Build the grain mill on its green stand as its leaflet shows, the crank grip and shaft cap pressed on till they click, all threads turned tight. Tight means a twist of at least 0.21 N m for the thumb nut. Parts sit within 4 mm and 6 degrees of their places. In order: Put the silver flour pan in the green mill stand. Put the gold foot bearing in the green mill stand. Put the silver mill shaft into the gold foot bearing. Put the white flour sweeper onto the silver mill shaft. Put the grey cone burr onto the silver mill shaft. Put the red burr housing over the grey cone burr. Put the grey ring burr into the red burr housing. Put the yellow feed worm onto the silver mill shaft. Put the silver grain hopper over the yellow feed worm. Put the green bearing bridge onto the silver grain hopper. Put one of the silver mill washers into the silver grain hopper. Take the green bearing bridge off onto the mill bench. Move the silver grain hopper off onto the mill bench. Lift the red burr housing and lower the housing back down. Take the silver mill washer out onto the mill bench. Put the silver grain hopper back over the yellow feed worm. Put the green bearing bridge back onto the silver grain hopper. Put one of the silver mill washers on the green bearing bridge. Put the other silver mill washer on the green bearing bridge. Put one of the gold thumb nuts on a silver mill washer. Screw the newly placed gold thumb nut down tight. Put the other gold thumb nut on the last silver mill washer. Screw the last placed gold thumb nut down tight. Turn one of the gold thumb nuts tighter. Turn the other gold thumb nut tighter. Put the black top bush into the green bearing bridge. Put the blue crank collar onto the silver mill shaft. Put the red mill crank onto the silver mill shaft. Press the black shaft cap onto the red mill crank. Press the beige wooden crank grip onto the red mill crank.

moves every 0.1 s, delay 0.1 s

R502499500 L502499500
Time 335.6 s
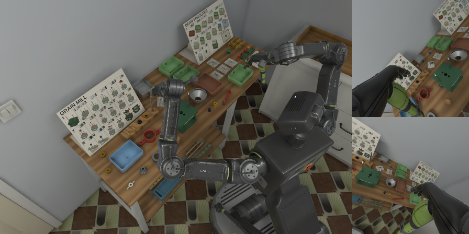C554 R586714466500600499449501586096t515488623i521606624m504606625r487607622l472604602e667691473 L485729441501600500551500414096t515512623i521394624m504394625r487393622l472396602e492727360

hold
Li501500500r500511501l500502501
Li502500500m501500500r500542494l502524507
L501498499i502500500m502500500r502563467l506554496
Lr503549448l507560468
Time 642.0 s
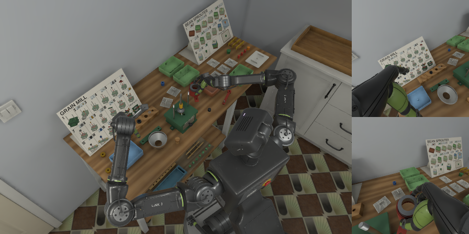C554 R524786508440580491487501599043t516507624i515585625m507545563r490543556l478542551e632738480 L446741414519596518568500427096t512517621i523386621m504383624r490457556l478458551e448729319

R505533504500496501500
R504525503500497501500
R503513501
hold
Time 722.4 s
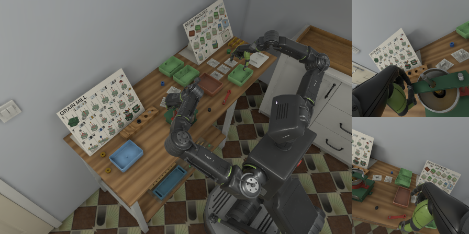C554 R578740512480596483438501578052t515500625i515592625m507544574r490540566l479539560e673727497 L493775466494600503593506463003t518466606i519441609m506456567r490458560l479460554e499720380

Lt500505501i500495500
Lt499508500i499490499m500500502r500501502l500500501
Lt500505500m500500504r500500502l500501502
Lm500500505r500500502l500502503
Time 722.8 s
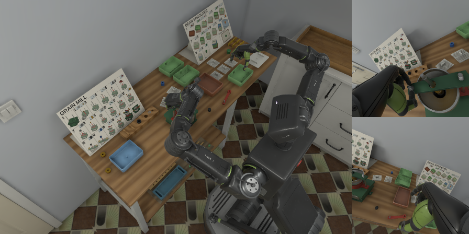C554 R578740512480596483438501578052t515500625i515592625m507544574r490540566l479539560e673727497 L493775466494600503593506463010t518472607i518436609m506456568r490459561l479460555e499720380

Lr500500502
Lm500500502r500500502l500500502
Li500501500m500500502r500500502
Lr500500502l501500501
Lt499500500l501500501
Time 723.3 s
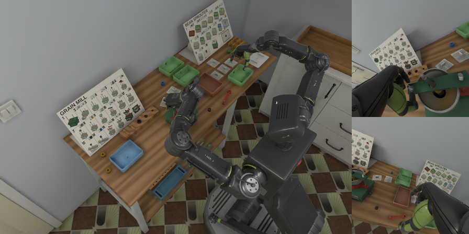C554 R578740512480596483438501578052t515500625i515592625m507544574r490540566l479539560e673727497 L493775466494600503593506463015t518474607i517432608m506456574r490459564l478461558e499720380

Lr500501501
L500496498r500501501
L500491498
L500485498
L500481499e505490500
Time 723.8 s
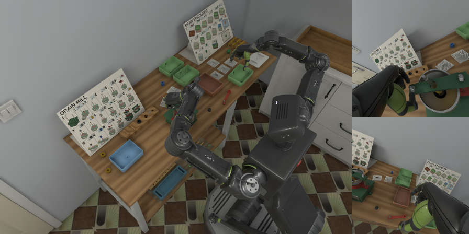C554 R578740512480596483438501578052t515500625i515592625m507544574r490540566l479539560e673727497 L493773466494600503593506463015t517474607i518432608m506456574r490460566l479461559e500720380

L500481499
L501483498
L500488498
L500494498
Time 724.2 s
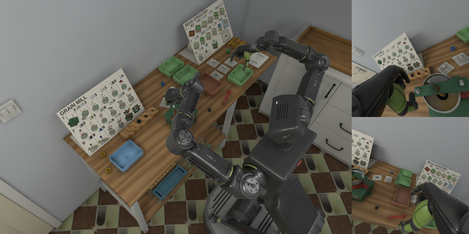C554 R578740512480596483438501578052t515500625i515592625m507544574r490540566l479539560e673727497 L493765466494600503593506463015t517474607i518432608m506456574r490460566l479461559e501716380

hold
hold
L489501505500503500500t500496500i500505500
L477504512500506500500t501494498i501506498m500500499r500500499
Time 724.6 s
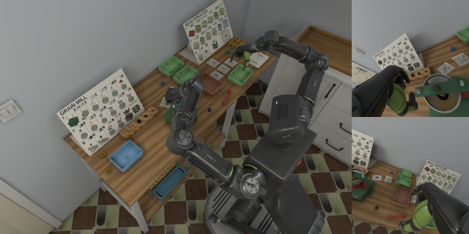C554 R578740512480596483438501578052t515500625i515592625m507544574r490540566l479539560e673727497 L493765466494600503593506463015t517474607i518432608m506456574r490460566l479461559e501716379

L467507517500508500500t500496500i500503500m500501500r500500501
L462508520500510500500t501494498i501506497m500500499r500500499l500500499e498515510
L460511521500511500500t500500501i500500501m500500501r500500501l500500501e499517512
L461515521501511500500t501497498i501505498m500500499r500500499l500500499e500520515
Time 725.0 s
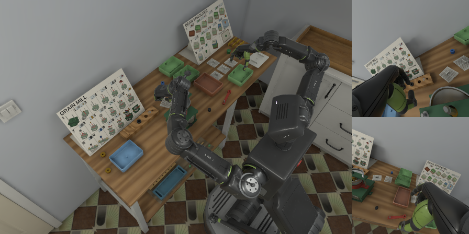C554 R578740512480596483438501578052t515500625i515592625m507544574r490540566l479539560e673727497 L477768475495600502587505450004t518467605i518439606m506457574r490460566l479461559e500721382

L467522518501509500500t500503501i499497501m500500501r500500501l500500501e500524515
L474530514501507501500
L479539511501506501500
L483545509501505501500
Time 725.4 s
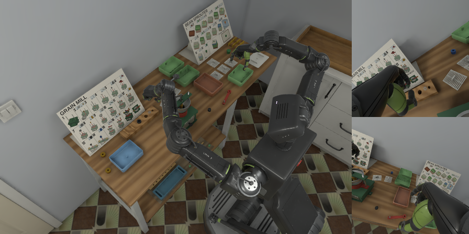C554 R578740512480596483438501578052t515500625i515592625m507544574r490540566l479539560e673727497 L464780482496600503580505440007t518469606i518437607m506457574r490460566l478461560e500731389

L485546507501504501500
L486544507501504501500
L489537506501503500500
L491529504500502500500
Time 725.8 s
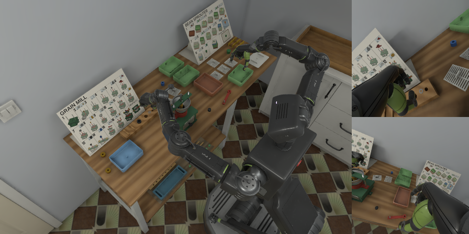C554 R578740512480596483438501578052t515500625i515592625m507544574r490540566l479539560e673727497 L457800486495600503575506435008t518469606i518436607m506457575r490460567l478461560e501744394

L495515502
L499504499
hold
hold
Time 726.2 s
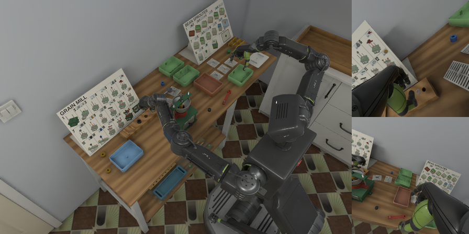C554 R578740512480596483438501578052t515500625i515592625m507544574r490540566l479539560e673727497 L455806487496600503575506434008t518469606i518436607m506457575r490460567l478461560e503750397

L500506498501501500500
L500514498
L501518498500500500500e502508503
L501517498e503506504
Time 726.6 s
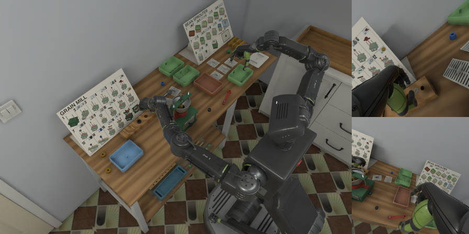C554 R578740512480596483438501578052t515500625i515592625m507544574r490540566l479539560e673727497 L455809487496600504574506433008t518469606i518436607m506457575r490460567l478461560e502752397

L501511498
L500506498
hold
hold
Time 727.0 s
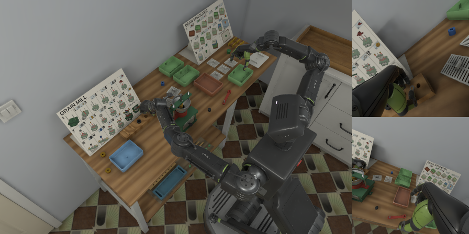C554 R578740512480596483438501578052t515500625i515592625m507544574r490540566l479539560e673727497 L455815487495600504574506433008t518469606i518436607m506457575r490460567l478461560e503754397

hold
L501500499
L501501499
L500501499
L500501498
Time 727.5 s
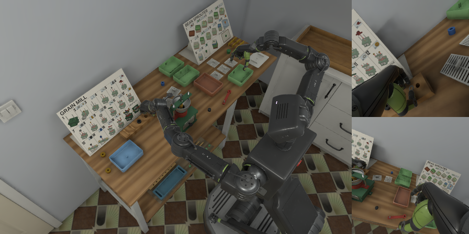C554 R578740512480596483438501578052t515500625i515592625m507544574r490540566l479539560e673727497 L456815487495600504574506433008t518469606i518436607m506457575r490460567l478461560e503755398

hold
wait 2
Lt500496501i501504501
hold
Li501505500
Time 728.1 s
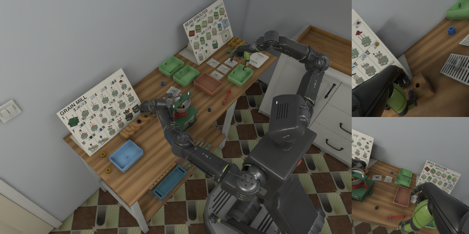C554 R578740512480596483438501578052t515500625i515592625m507544574r490540566l479539560e673727497 L456816487495600504574506433007t518469606i518437608m506457575r490460567l478461560e503755398

Lt500498500i500506499
Lt500501500i500501499
Lt500500499i500503498m500500499r500500499l500500499
Lt501498498i501504497m500500497r500500497l501500497
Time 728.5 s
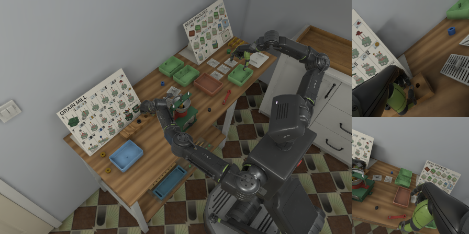C554 R578740512480596483438501578052t515500625i515592625m507544574r490540566l479539560e673727497 L456815487495600504574506433002t518466606i518441608m506457575r490460567l478461560e503755398

Lt500498499i500504498
Lm500500497r500500497l501499497
Li501505498m500500497r500500497l501500497
Lm500500497r500500497l500500498
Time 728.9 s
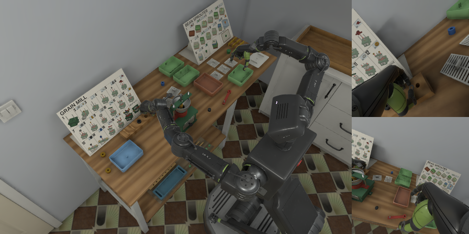C554 R578740512480596483438501578052t515500625i515592625m507544574r490540566l479539560e673727497 L456816487495600504574506433002t518466606i518441608m506456572r490460564l479461557e503755398

Lm500500497r500500497l500500498
hold
L500499498m500500497r500499498l500499498
L501497498
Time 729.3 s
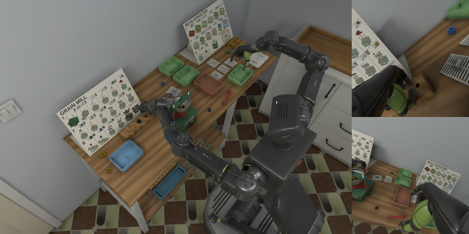C554 R578740512480596483438501578052t515500625i515592625m507544574r490540566l479539560e673727497 L456816487495600504574506433002t518466606i518441608m506456567r490460560l479461554e503755398

L501493498
L501488499i501504499m500499499r500499499l500499499
L505481499t500498499i500502499m500499500l500499500
L510473499m500500501r500499501l500500501
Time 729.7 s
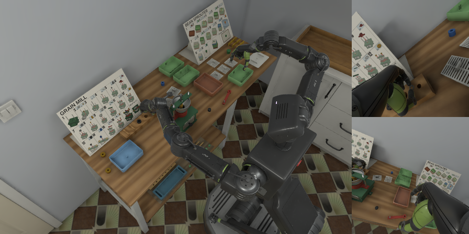C554 R578740512480596483438501578052t515500625i515592625m507544574r490540566l479539560e673727497 L456812487495600504574506433003t518466606i519442608m506456565r490459558l478459552e503753397

L515463499m500500502
L519457498l501501502
L522452499e500468494
L523451499
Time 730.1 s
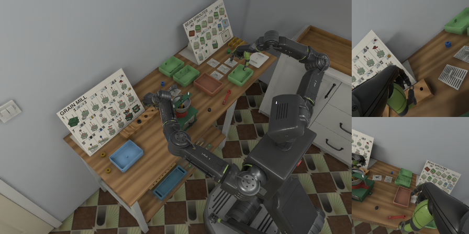C554 R578740512480596483438501578052t515500625i515592625m507544574r490540566l479539560e673727497 L462799487495600504574506433003t518466606i518441608m506456567r490458559l478460554e500745394

L523450499i501504499
L522452499t500497499
L523452499l500499499
L523451499t500498499i500503498
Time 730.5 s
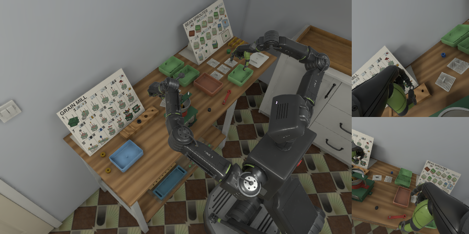C554 R578740512480596483438501578052t515500625i515592625m507544574r490540566l479539560e673727497 L473775488495600504574506433003t518467606i519442609m506456567r490458560l479460555e502732392

L523454499l500500501e513475503
L525459499r500501501l500500501
L529471499m500501501
L534488500
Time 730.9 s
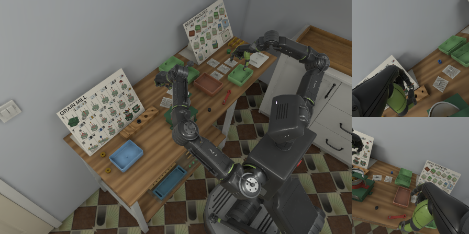C554 R578740512480596483438501578052t515500625i515592625m507544574r490540566l479539560e673728497 L483756488495600504574506433003t518467606i518442608m506456567r490459560l478460555e506721392

L539504500
L543517500
L542523500
L539523500e506500508
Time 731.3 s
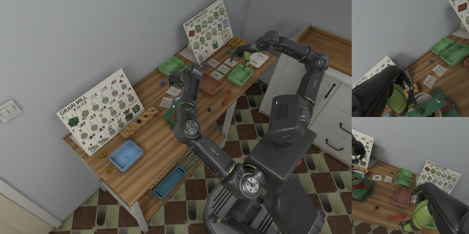C554 R578740512480596483438501578052t515500625i515592625m507544574r490540566l479539560e672727497 L501760489495600504574506433002t518467606i518442608m506457568r490459561l478459555e508718393

L530520499e506500507
L519515499
L508509499
L502503499
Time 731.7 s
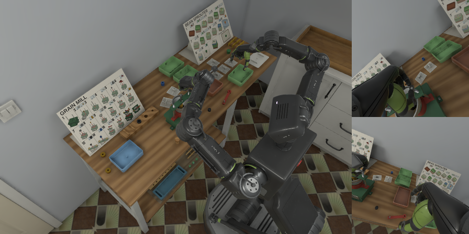C554 R578740512480596483438501578052t515500625i515592625m507544574r490540566l479539560e672728497 L512768489495600504574506433002t518467606i518442608m506457568r490459561l478459555e510719395

hold
hold
hold
L501500497
L500501496
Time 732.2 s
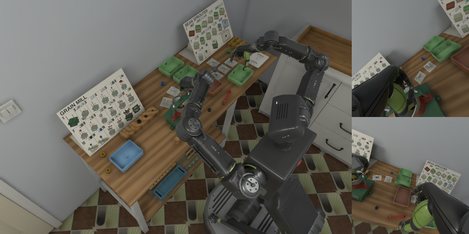C554 R578740512480596483438501578052t515500625i515592625m507544574r490540566l479539560e672727497 L512769489496600504574506433002t518467606i518442608m506457568r490459561l478459555e510719396

L499502497
L499502498
hold
hold
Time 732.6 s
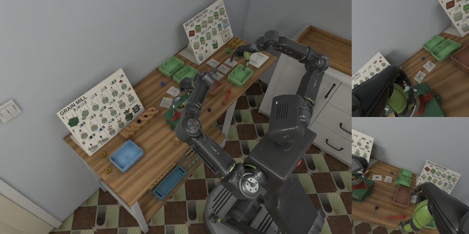C554 R578740512480596483438501578052t515500625i515592625m507544574r490540566l479539560e672727497 L512770488496600504574506433002t518467606i518442608m506457568r490459561l478459555e510720395

hold
L500500498
hold
L500501499
L500501499
L500501499
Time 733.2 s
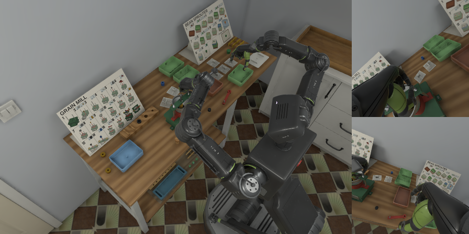C554 R578740512480596483438501578052t515500625i515592625m507544574r490540566l479539560e672727497 L512771488496600504574506433002t518467606i518442608m506457568r490459561l478459555e509720395

L500501498
L500501498
L500501498
hold
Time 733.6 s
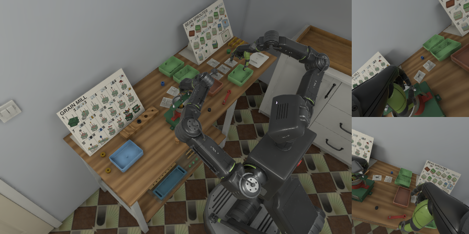C554 R578740512480596483438501578052t515500625i515592625m507544574r490540566l479539560e672727497 L512772488496600504574506433002t518467606i518442608m506457568r490459561l478459555e509721395

hold
hold
L500500499
L500502499
L500504499
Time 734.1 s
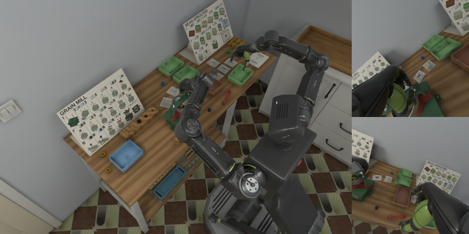C554 R578740512480596483438501578052t515500625i515592625m507544574r490540566l479539560e672727497 L512772488496600504574506433002t518467606i518442608m506457568r490459561l478459555e509721395

L500505498
L500504498
L500503498
hold
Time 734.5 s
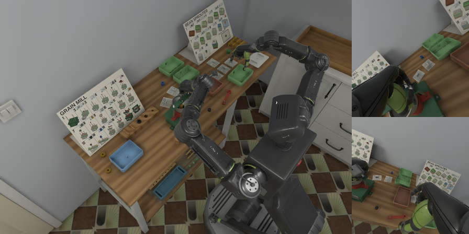C554 R578740512480596483438501578052t515500625i515592625m507544574r490540566l479539560e672727497 L512774488496600504574506433002t518467606i518442608m506457568r490459561l478459555e509722396

hold
hold
Lt499499499i500501499
L500499499t499500500i500501500
Lt500502500i500498500
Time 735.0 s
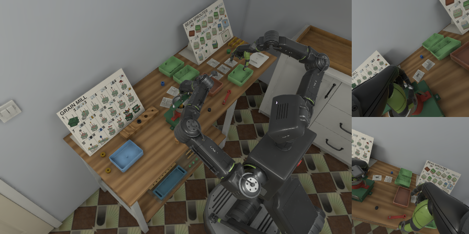C554 R578740512480596483438501578052t515500625i515592625m507544574r490540566l479539560e672727497 L512775488496600504574506433002t518467606i518442608m506457568r490459561l478459555e509722396

Lt500505500i499496500
Lt500508501i499490500m500500502r500500501l500500501
Lt500506501r500500502l500500502
Lt500503500m500500504r500501504
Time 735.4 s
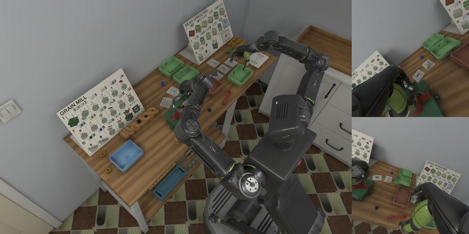C554 R578740512480596483438501578052t515500625i515592625m507544574r490540566l479539560e672727497 L512775489496600504574506433010t517472607i518437608m506457568r490459561l478459555e509722396

Lm500500504l500500502
hold
Lm500500502r500500502
Ll501501502
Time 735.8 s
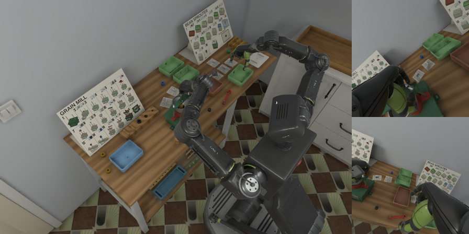C554 R578740512480596483438501578052t515500625i515592625m507544574r490540566l479539560e672727497 L512775489496600504574506433015t517475607i517432608m506457574r490460565l478460558e509722396

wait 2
L500493498
L500487498
L500482498
L501480499
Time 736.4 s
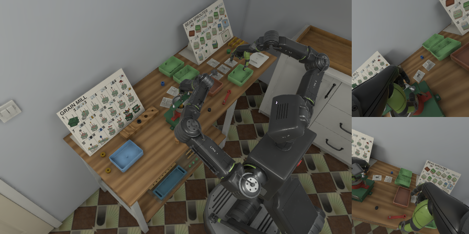C554 R578740512480596483438501578052t515500625i515592625m507544574r490540566l479539560e672727497 L512774488496600504574506433015t517475607i517432608m506457574r490460566l479461559e509721395

L500481499e505490500
L500486498
L500491498
hold
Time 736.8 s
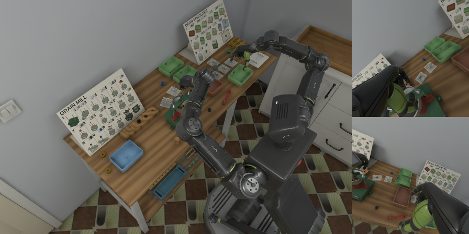C554 R578740512480596483438501578052t515500625i515592625m507544574r490540566l479539560e673727497 L512765488496600504574506433015t517475607i517432608m506457574r490460566l479461559e510718395

hold
hold
Lt500500501i500499502m500500501
Lt501506508i500492510m499499511
Lt500519516i501478516m498487533
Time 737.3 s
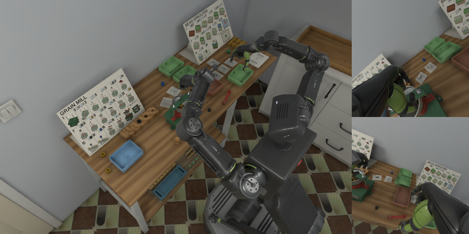C554 R578740512480596483438501578052t515500625i515592625m507544574r490540566l479539560e673727497 L512765488496600504574506433016t517475607i517431610m506457575r490460566l479461559e510717395

Lt499530515i505472513m499456547
Lt498529507i505475504m501443536
Li505487500m502455516
Li503494499m501476501
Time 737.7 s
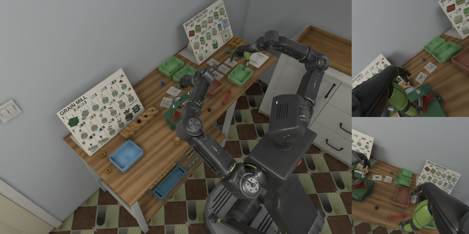C554 R578740512480596483438501578052t515500625i515592625m507544574r490540566l479539560e673727497 L512765488496600504574506433089t516507624i522398625m506408626r490460566l479461559e510717395

Lt499503499
Lm500496499
Li500498499
Li500497499
hold
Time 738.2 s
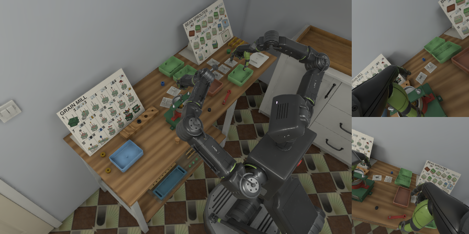C554 R578740512480596483438501578052t515500625i515592625m507544574r490540566l479539560e673727497 L512765488496600504574506433096t515512623i524397625m506394625r490460566l479461559e510717395

hold
hold
hold
hold
L500485499t500494502i500504501m500504500
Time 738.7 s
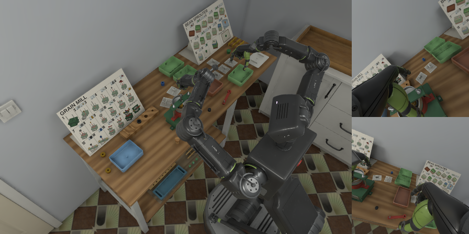C554 R578740512480596483438501578052t515500625i515592625m507544574r490540566l479539560e673727497 L512765488496600504574506433096t515512623i524395625m506394625r490460566l479461559e510717395

L500471498t500482502i500512501m500512500
L497463495i500511500m500512500
L492463490500499500500i500507499m500512500
L481471482t500491499i500508499m500512500e496488485
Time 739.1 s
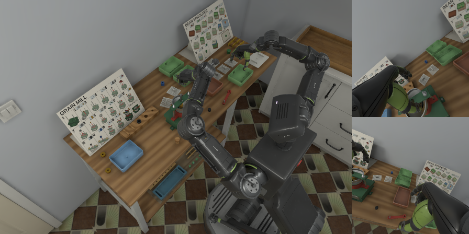C554 R578740512480596483438501578052t515500625i515592625m507544574r490540566l479539560e673727497 L511753488496600504574506433074t515495625i523408626m506406625r490460566l479461559e512714394

L472482474500498499500t500489500i500511500m500512500
L464491467500497499500t500495500i500512500m500511500
L461497464500497500500t500496500i500505500m500505500
L460499463499497500500t500502500i501500500m500501500e481503467
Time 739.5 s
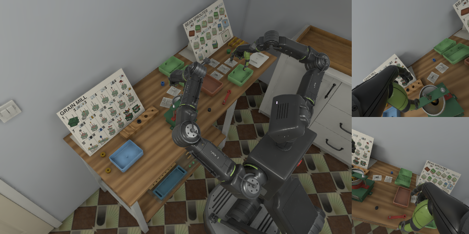C554 R578740512480596483438501578052t515500625i515592625m507544574r490540566l479539560e672727497 L500746478496600504576505436053t515486625i523419625m506419625r490460566l479461559e507711384

L461499464499497499500t500491499i500504500m500504499r500500499l500500499e484503468
L461498464t500498500i500503500m500502500r499500500l500501500e485505468
L460499464499498500500t501486498i499508499m500508499r500500499l500500499e486507469
L460499463499497500500t500502500i500500499m500499501r500500501l500500501e488507471
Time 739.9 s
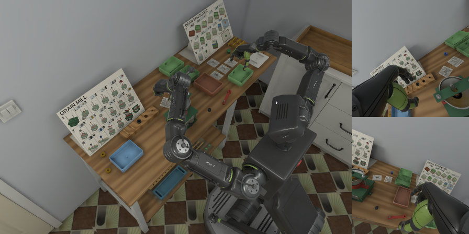C554 R578740512480596483438501578052t515500625i515592625m507544574r490540566l479539560e673728497 L480746461497600503579504439044t515482624i524423625m506423625r490460566l479461559e499713369

L459499463500496499500i500498500e490508471
L460499464500497499500e492508473
L460499463499497499500m500499500e493508475
L460498463499497500500r500500499e494508477
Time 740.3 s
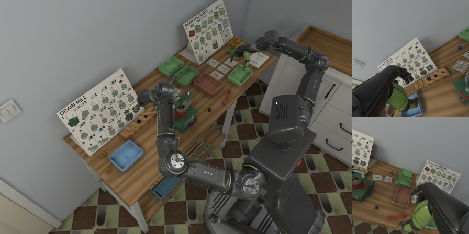C554 R578740512480596483438501578052t515500625i515592625m507544574r490540566l479539560e673728497 L463746445498600502582503443046t515483624i524422625m506422626r490460567l479461560e494716356

L459499463500497500500e495508479
L461501465500497500500e496509481
L462505465500497500500e496509484
L466513469500498500500
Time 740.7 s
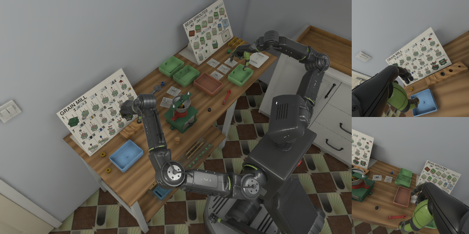C554 R578740512480596483438501578052t515500625i515592625m507544574r490540566l479539560e673728497 L445747429498600501584502447046t515484624i524422625m506422626r490460566l479461560e492720347

L470523472499498500500
L473532476499498500500
L476540478500498500500
L478543480500498500500
